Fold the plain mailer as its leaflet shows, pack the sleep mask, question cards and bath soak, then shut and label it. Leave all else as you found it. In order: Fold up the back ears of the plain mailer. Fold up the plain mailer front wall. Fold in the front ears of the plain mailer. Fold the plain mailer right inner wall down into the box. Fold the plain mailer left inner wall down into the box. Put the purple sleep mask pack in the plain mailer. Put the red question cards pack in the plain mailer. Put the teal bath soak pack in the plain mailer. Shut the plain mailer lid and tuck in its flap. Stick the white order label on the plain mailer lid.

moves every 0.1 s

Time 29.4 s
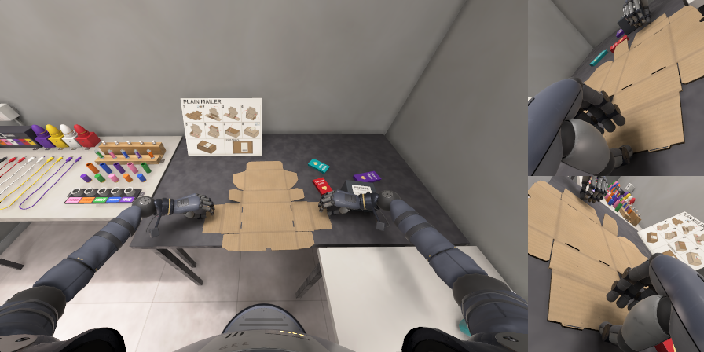C549 R562662343458590512414457525025t514525625i521565626m504565625r488566622l472568609e610608260 L440662339541590514415543470024t514474625i521435625m504435625r488434622l472432609e384609254 E500548

R496491500t501503500 L504492501t502498500
R495491500500500499500 L506491500500500501500
R493491500499500496500t502506499 L507490500499500504500t502494499
R491490500497500492500t503509499 L509490501497500508500t502492499
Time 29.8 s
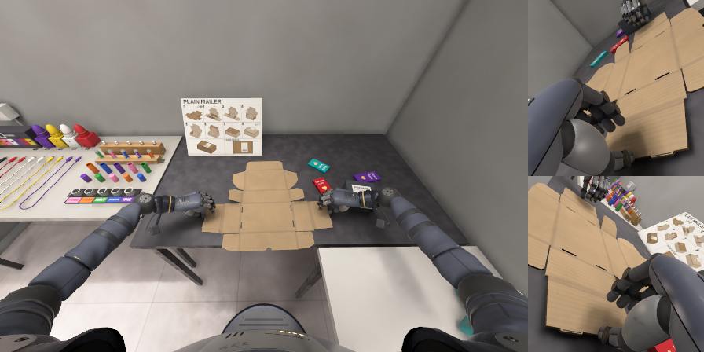C549 R561659343460591512413458526029t513522625i521565626m504565625r488566622l472568609e612606260 L441659340539591514414542470029t514479626i521435625m504435625r488434622l472432609e383607255 E500548

R489490501496500489500t503511498 L511490502495500511500t503490498
R487490502496500487500t504513498 L513490502495500513500t503487498
R485491501495499485500t505514497 L514490501494500514500t504485497
R484492501495500484500t505516497 L515492501494500515500t504483497
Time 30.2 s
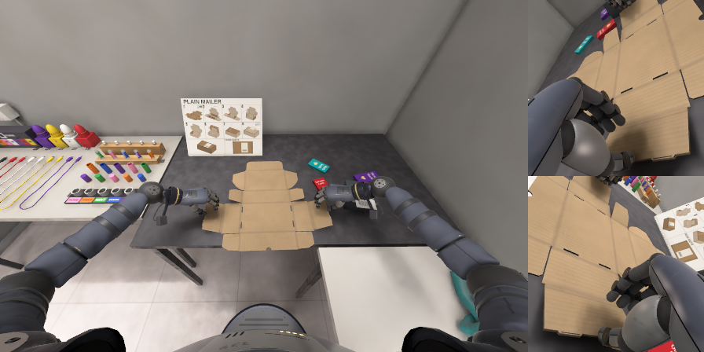C549 R558655344477597507407476527030t513520625i521565626m504565625r488566622l472568609e614601264 L444655340522597508408524468030t513480625i521435625m504435625r488434622l472432609e381601261 E500548

R483493501495500485500t506517497 L516493502494500515500t505482497
R483495501495500485500t506518496 L518494502494500515500t506482496
R482497501495500485500t506519496 L518496502494500515500t506480496
R482498501495500485500t506520495 L519498502495500515500t506480496
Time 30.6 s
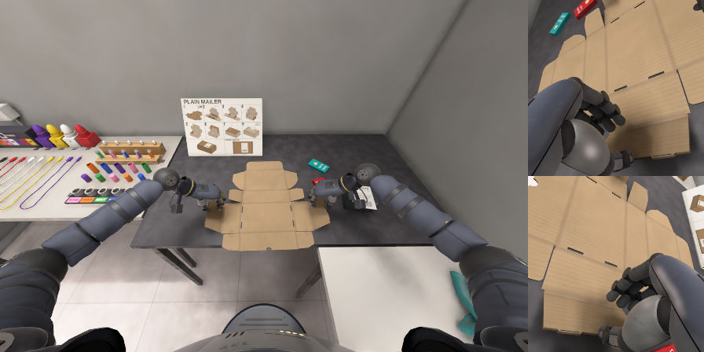C549 R554652344502600500404502528028t513522625i521565626m504565625r488566622l472568609e612597272 L449652341499600499406499467028t513478625i521435625m504435625r488434622l472432609e384598271 E500548

R483500501496500487500t506521495 L518500502495500513500t506479495
R488502500497500493500t506521495 L512502502497500507500t506478495
R495503500499500499500t506520495 L504503501t506478495
R506498501501500505500 L495498500501500495500t505479494
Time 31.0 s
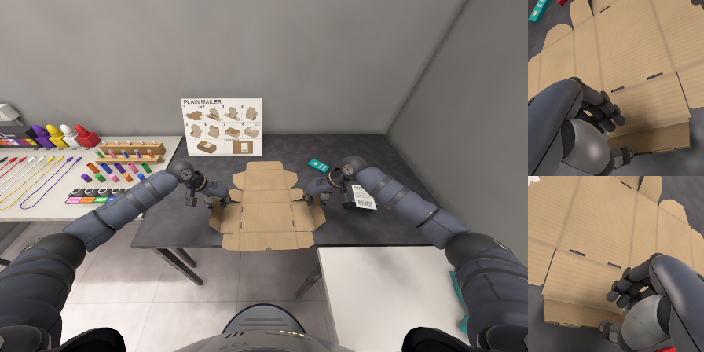C549 R550650345518598495406518527021t516529624i521565626m504565625r488566622l472568609e609596278 L452650342483598494407482467023t515473625i521435625m504435625r488434622l472432609e388597278 E500548

R512493504502500511500 L489493503503500489500
R507496517505500519500 L492496517506500482500
R499501531507501525500t497492503 L499501532509499476500t498507502
R492508539508501528500t495486505 L505508539510499473500t496515505
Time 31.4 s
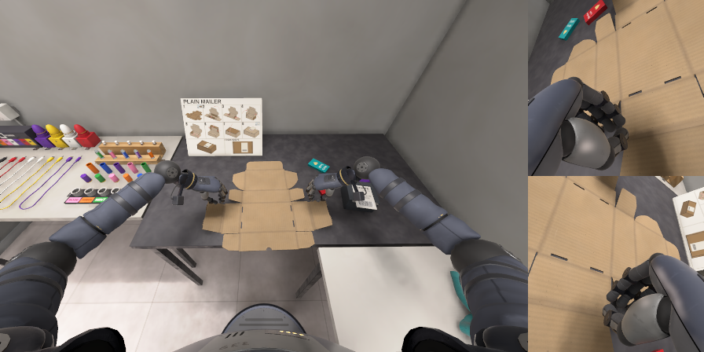C549 R552648349498600500404498528006t520544620i521565626m504565625r488566622l472568609e609599274 L450648346502600500406502467005t520455619i521435625m504435625r488434622l472432609e386599273 E500548

R489511541508500527500t496486504 L507511541510500473500t496515504
R490510535507500522500 L507510535508500477500
R493507526506500516500 L506508526506500483500
R496503513504500509500 L503504513504500492500
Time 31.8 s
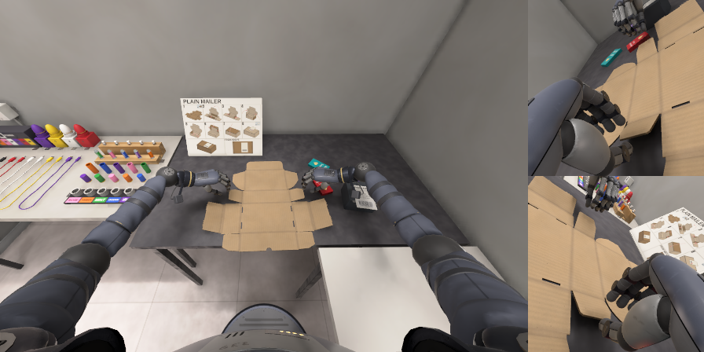C549 R546652366460591511413459526021t515529625i521565626m504565625r488566622l472568609e596606280 L455652363540591513415542469021t515471624i521435625m504435625r488434622l472432609e398608276 E500548

L501500503502500498500
hold
hold
hold
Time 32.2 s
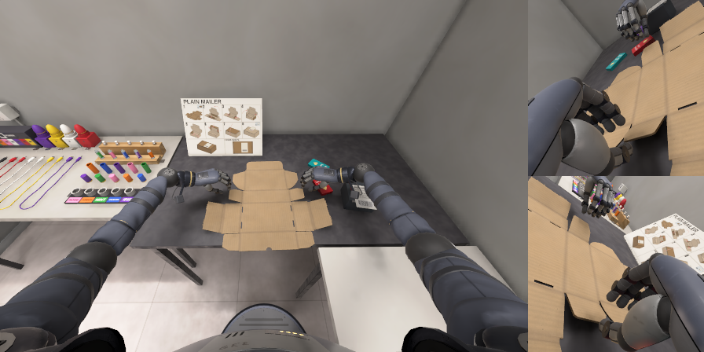C549 R545652367458590513414456525022t515529625i521565626m504565625r488566622l472568609e595606282 L455652364541590515415544470021t515471624i521435625m504435625r488434622l472432609e399608277 E500548

hold
R499516500 L502515499
R496529499 L505528499
R488528499499500500500 L513527499
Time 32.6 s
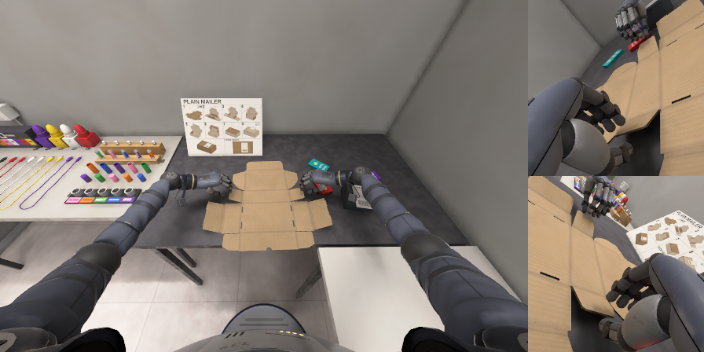C549 R545656367458590512414456525022t515529625i521565626m504565625r488566622l472568609e591608283 L456656364541590515415544470021t515471624i521435625m504435625r488434622l472432609e402610277 E500548

R483517500 L518516501
R481503499e496501501 L520502500e505501502
R481490498 L519489500
R482481499 L518480500
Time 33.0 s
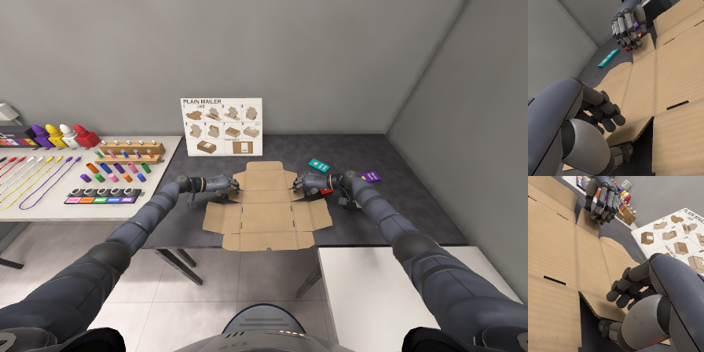C549 R537661366458590512414457525022t515528625i521565626m504565625r488566622l472568609e589609283 L464660364541590515415544470022t515472624i521435625m504435625r488434622l472432609e405611278 E500548

R479480499 L520479500
R475483500 L525483501
R470488500 L530489501t500499500
R467496499t500502499 L533497501
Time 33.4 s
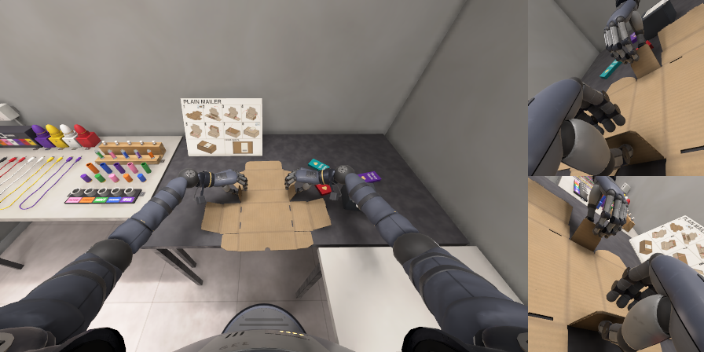C549 R527654366458590512414457526023t515527625i521565626m504565625r488566622l472568609e589609283 L475653364541590514415543470023t515473624i521435625m504435625r488434622l472432609e407611280 E500548

R468504499 L531504501t500498500
R474512499 L526512500
R480515499 L520514500t501497500
R489510499t500503500 L510510500
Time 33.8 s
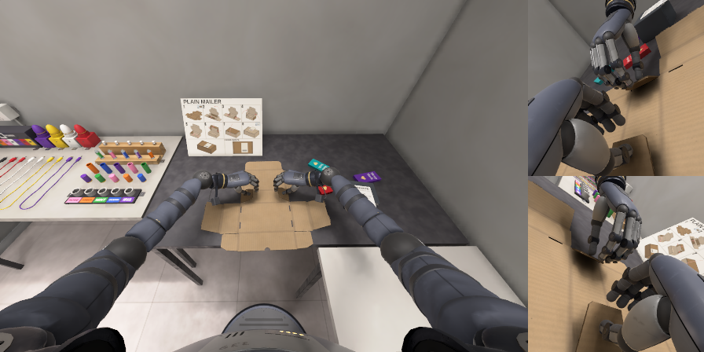C549 R515658366458590512414457526023t515528624i521565626m504565625r488566622l472568609e582611284 L486657365541590514415544470022t515472624i521435625m504435625r488434622l472432609e414613282 E500548

R498502499 L501502500
R512491500 L488491500
R523482501 L477482499e479492497
R528483501 L472484499e477492496
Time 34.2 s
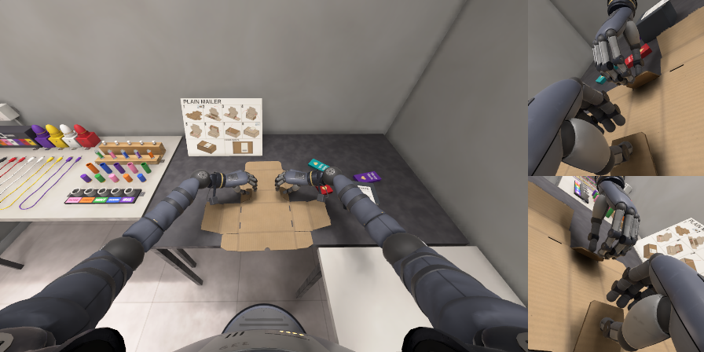C549 R519655366458590512414456525020t515530624i521565626m504565625r488566622l472568609e585611283 L482654365541590515415544470020t515470624i521435625m504435625r488434622l472432609e410612281 E500548

R526490500t500499500 L474491499t500501500e483494495
R516497500t500498500 L484497500
R506499501 L494498500t500501500
hold
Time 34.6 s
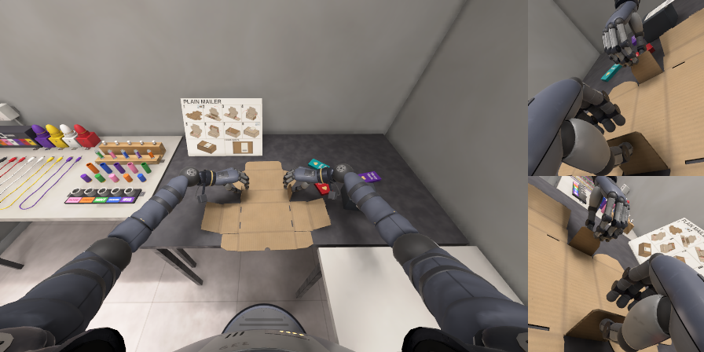C549 R526652366458590512414456526022t515528624i521565626m504565625r488566622l472568609e589609283 L475651364541590515415544470021t515471624i521435625m504435625r488434622l472432609e406610280 E500548

Lt500501500
R500500500 L501500500
L500500500
L500500500
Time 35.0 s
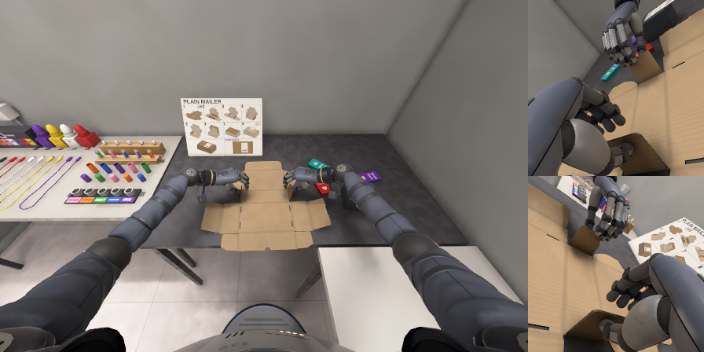C549 R527652366458590512414456525022t515528624i521565626m504565625r488566622l472568609e589609283 L474651364541590515415544470022t515472624i521435625m504435625r488434622l472432609e406610280 E500548

hold
hold
R500503500499494494500t500505500i500494500m500495500r500495500l500494500 L498503500499505506500t500495500i500504500m500505500r500505500l500506500
R500507500498488487500 L496507500497511513500
R499509501498484482500t500505500i500493500m500494500r500494500l500494500 L495509501497515517500t500495500i500505500m500506500r500505500l500506500
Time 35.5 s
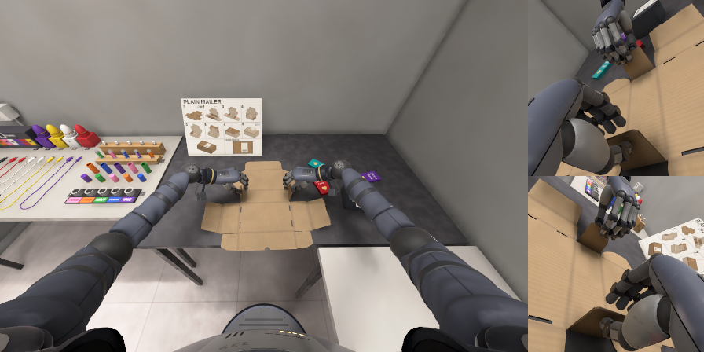C549 R527654366465594507408465518015t515531624i521561626m504562626r488562622l472564609e587606287 L473653365534594510410535476015t515469624i521438625m504439626r488438622l472436609e407607284 E500548

R500511501498483481500t500504500i500493500m500494500r500494500l500494500 L495511501496517518500t500496500i500505500m500506500r500505500l500506500
R500508501498485484500t500504500i500493500m500494500r500494500l500494500 L495508501497515516500t500496500i500505500m500506500r500505500l500506500
R500505500498489488500t500504500i500493499m500494499r500494500l501494500 L496505500498511513500t500496500i500505500m500506500r500506500l501506500
R500502499499494493500t500505500m500494500r500494500l501495500 L498502499499506507500t500495500i500505500m500506500r500506500l501505500
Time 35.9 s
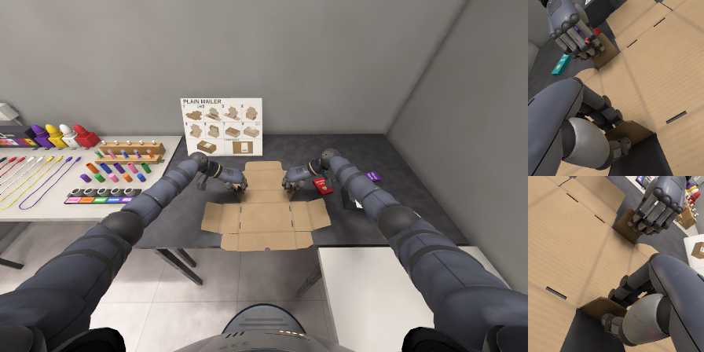C549 R528658366487599499401487498003t515536624i521553626m504554625r488555622l472557610e579599296 L470657364513599501401513495004t515464624i521444625m504446626r487444622l472443610e413600293 E500548

Rt500503500m500496500 L500500499t500495500i500505500r500505500
Rt501512495i499492497m500498498r500494500l500494500 Lt500494498i500503499m500502499r500506500l500505500
Rt503525489i499486494m500496496 Lt502481492i499508496m500505496
Rt505534482i498481491m501493495r501494497 Lt504470485i499514493m501508495r501505498
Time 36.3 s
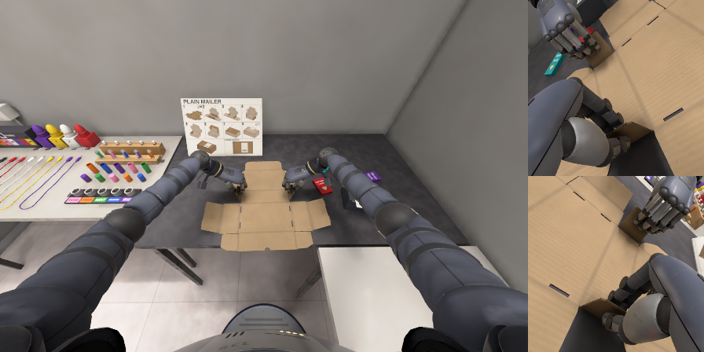C549 R528658366490599499401490496000t515538624i521551625m504552624r487551623l472550610e579598297 L470657364511599500401511497000t515462624i521448625m504448626r487449623l472449610e413600294 E500548

Rt505532483i498482491r502492496 Lt504467482i499515492m501509494r501507496
R500500500t505533483i497481491 Li499515493m501511495r502508496l500501500
R500500500501500500500m500493497r501493496 L500500499501500500500i497515493r501507497
R501499497507501500500t505532484e517504490 L500499496506500501500t503468483m500510495
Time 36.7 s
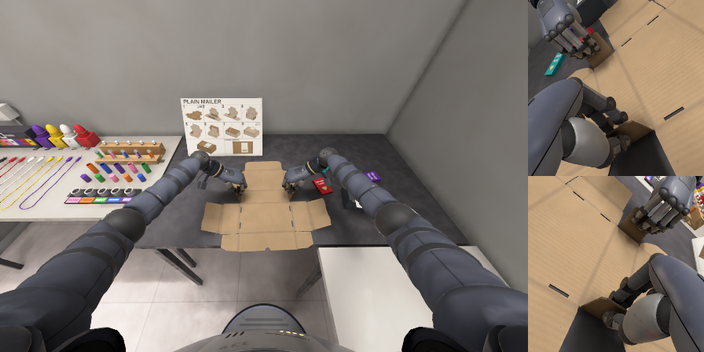C549 R527658366489599499401489496000t515539624i520550625m505551624r487551623l472549610e579598297 L471657364511599501401511497000t517462624i527450624m505449625r487450622l472451610e413600294 E500548

R501497493514501500500i499481491 L499497492513499501500t503467483m500508495
R502496487522501501500 L500496487522499501500
R501496483528500501500 L500496483528500501500
R501497480532500501500 L500497480532500501500t503466483i492514493r502507497
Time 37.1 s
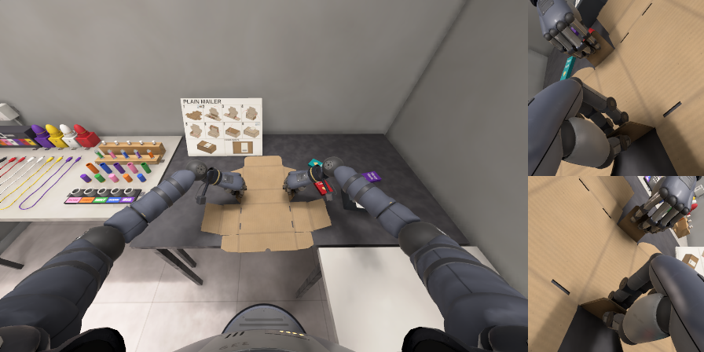C549 R528656363489595528401490493000t515539624i521550626m504551625r486551622l472549610e593604285 L470656361509595530400510499000t517462624i527450624m504450625r487450622l472451610e401605282 E500548

R501500479535500501500 L500500479535500501500
R501503479536500502500 L501504479536501501500i492515492
R501504481535500502500 L501505480535501501500
R501506484530500501500 L501507483530500501500
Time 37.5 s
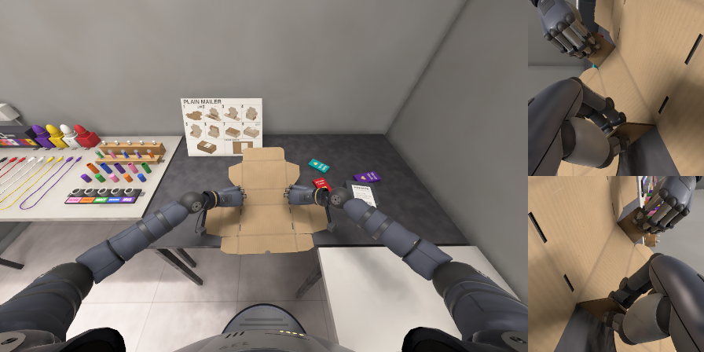C549 R528656356487569571401493489000t515539624i521550626m504551625r487550622l472549610e605611264 L471655354508569572400507504000t516462624i523449624m504450625r487451622l472451610e391611264 E500548

R501507488523500501500 L501507488523500501500
R501506493514501500500e506501487 L501506493514500501500i498515493r501507496
R501505498505501500500e503499497 L501505499
R501502505492500500500e498499507 L500501506492500499500
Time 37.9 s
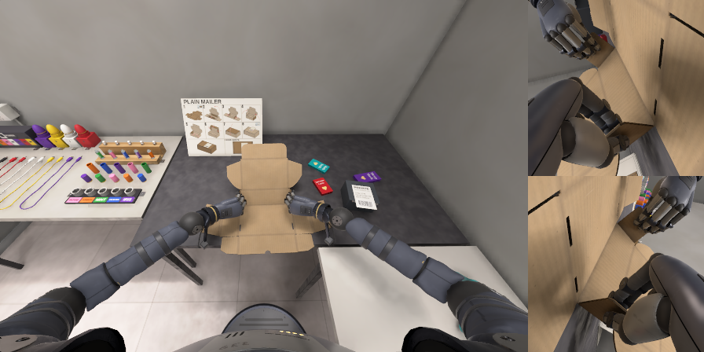C549 R528656353487551585401495488000t515539624i521550625m504551625r487550622l472549610e607612258 L471655351508551586400505506000t515461624i519449624m504449625r487451622l472451610e391615255 E500548

R501499511481500499500 L500498512481500499500i502512494m501508496r502508496
R500498517472500499500 L499497518472499499500
R500498520467500499500 L499497520466499499500
R500499522465500499500 L499499521464499499500i500514494
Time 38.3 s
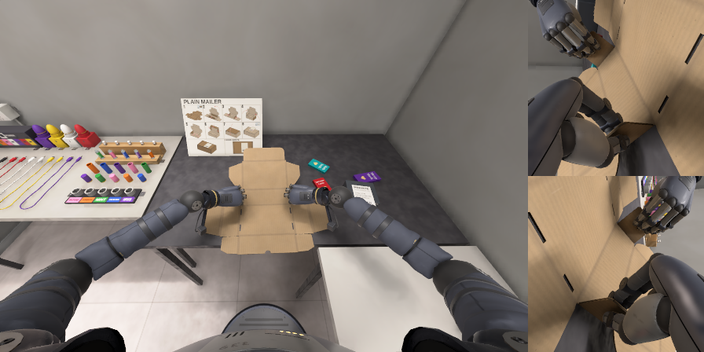C549 R528656358487578561401492490000t515539624i521550626m504551625r487550622l472549610e603609270 L471655356508578562400508503000t516461624i520449624m505449625r487451622l472451610e392607270 E500548

R500500522465501499500 L500500521465500499500
R499500519469501499500 L499500519469500498500
R499501515474500499500 L499501515474499498500t502466482i495515492m499507497
R499501511480500499500 L499501510480499499500
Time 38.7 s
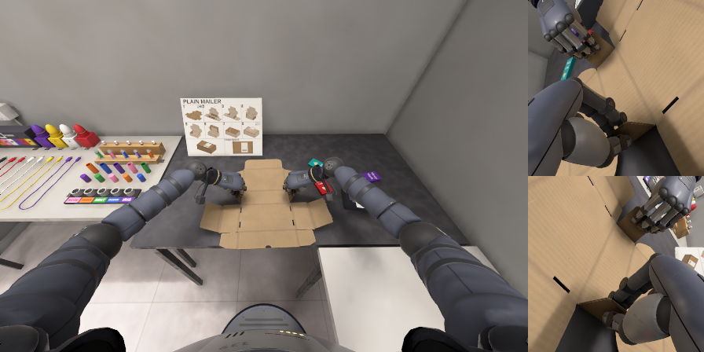C549 R528657363489598519401489494000t515538624i521550625m504551625r487550622l472549610e590602288 L470656361510597520401511499000t517462624i523449624m505450625r487451621l472451610e403602287 E500548

R499501507486500499500 L500501507486499500500
L500501503493499500500i501512494
L500500501
R501501499500501500500
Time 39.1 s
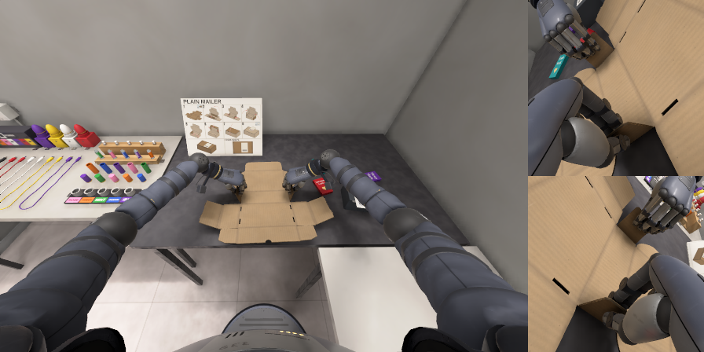C549 R528657365489599506401489495000t515538624i521550625m504551624r487550621l472549610e583600294 L470657363511599507401511498000t516462624i520449624m504450625r487451622l472451610e409600292 E500548

hold
hold
R500501500500497499500 L499500500t501474488i499510496m501506497r502506497
R500501500500493499500 L498500500t500491497i499503499m500502499r501502499
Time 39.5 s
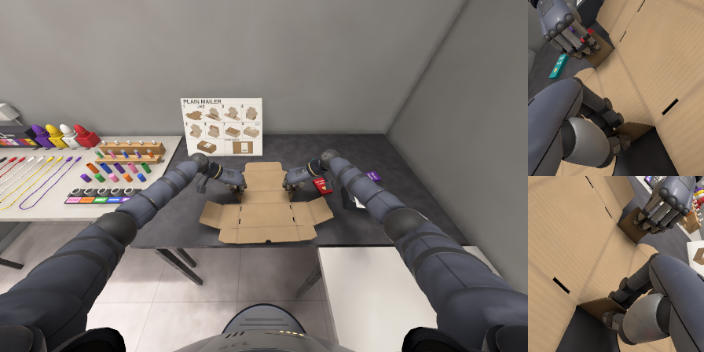C549 R528657365489599506401489495000t515538624i521550625m504551624r487550621l472549610e583599295 L470657363511599508401511498000t516462624i521449624m504450625r487451622l472451610e409600292 E500548

R500500500500492500500 L497499500t500501500i500499500m500499500r500499500l500499500
R500500501500492500500 L497499500t500502500i500498500m500498500r499498500l500497500
R500500501500492500500 L497499500t500502500i501497500m500496500r499496500l500496500
R500500500500492500500t503532484i498480490 L497498499t500503499i500496500m500496500r500496500l500495500
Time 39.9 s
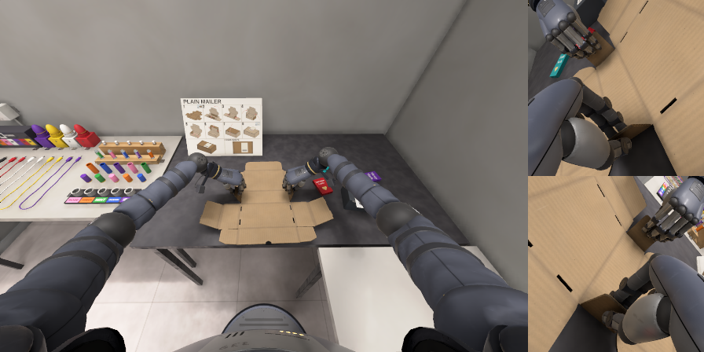C549 R528657365489599505402490481000t516539624i521551626m504550624r487547620l472549610e579598298 L469656363511599508401511497003t516465625i521447624m504447625r487449621l472448610e408600291 E500548

L496492499t499510500i500487501m500488500r500488500l500485500
L496485499t499517500i500479501m500483500r500478501l500477500
Ri498478489m500495497r501498499 L495472495499495500500t499518500i500480501m500480500r500476500l500479500
L494465488499488500500i500487500m500485500
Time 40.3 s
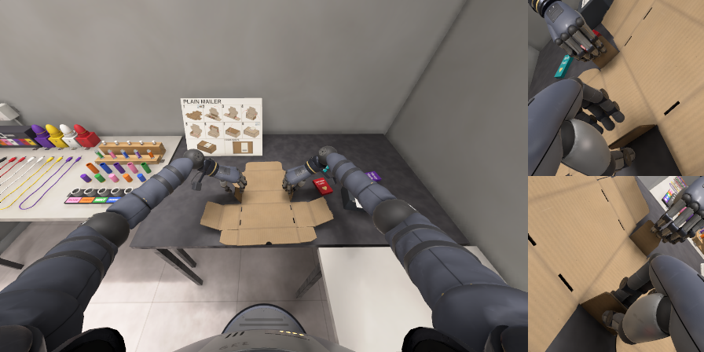C549 R528657365488599504403490478000t516539624i521552626m504550624r487547620l472549610e577597299 L468652363511599507401511496031t515478625i521430625m504433625r487432622l472429610e404598290 E500548

R500499500500499500500 L496475477498477500500t500505500i500494500r501493499l500492499
L499490468497469500500
Rm500496498r500499500 L502497464497466499500
L504497464498465498500
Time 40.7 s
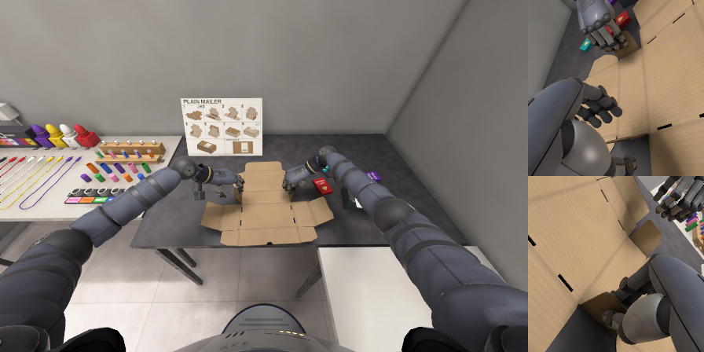C549 R528657365488599504403490477000t516539624i521552626m504550624r488547620l472549610e577597299 L466643351507599508411510455049t515486624i521421625m504421625r488421621l472418609e389598278 E500548

L507497463498465498500
L508497462499465498500
R501500499 L513498457503467497500
R500499499 L518498451508469496500
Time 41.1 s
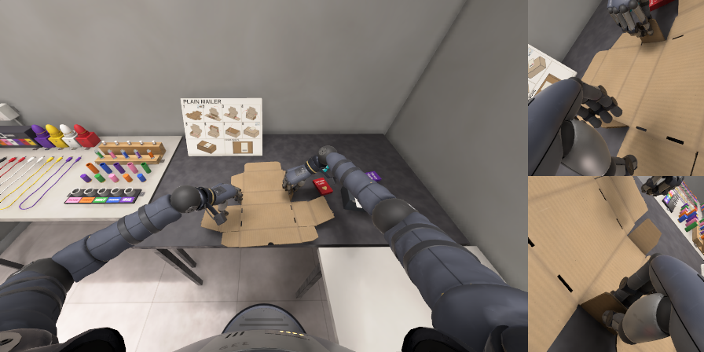C549 R528657365488599504403489477000t516539624i521552626m504550624r488548621l472549610e577597299 L469642336506599510440511421049t515486624i521421625m504421625r488421621l472418609e386605264 E500548

L523499449511473495500
L527500451514478494500
L529502453516482495500
L529504454516484495500
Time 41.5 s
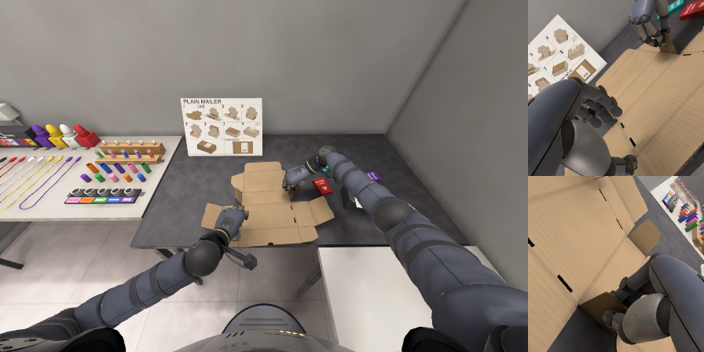C549 R528657365488599504403490477000t516539624i521552626m504550624r488548621l472549610e577597299 L480642314507594533476534409049t515486624i521421625m504421625r488421621l472418609e398623243 E500548

L527507458517486496500e535522446
R500500500 L520516473519491497500e520510461
L512524489520496497500e507502477
R500501501t502532484i498477489m501496498r501498499 L506520498513500498500
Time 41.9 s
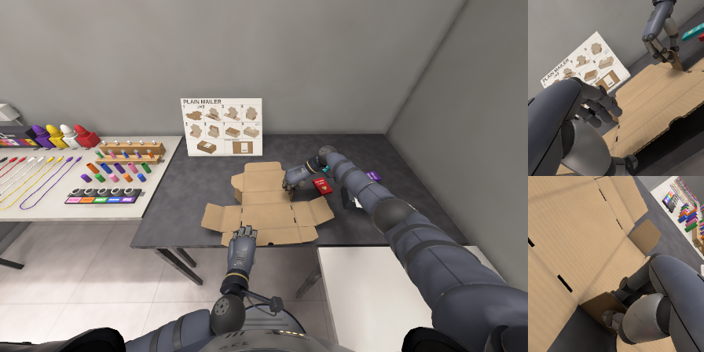C549 R528657365488599504403489477000t516539624i521552626m504550624r488548621l472549610e577597300 L488645303506583555491555417049t515486624i521421625m504421625r488421621l472418609e407628226 E500548

hold
hold
hold
R501499499t501524489i499482492m500496498r500498499 L505512508500498501500
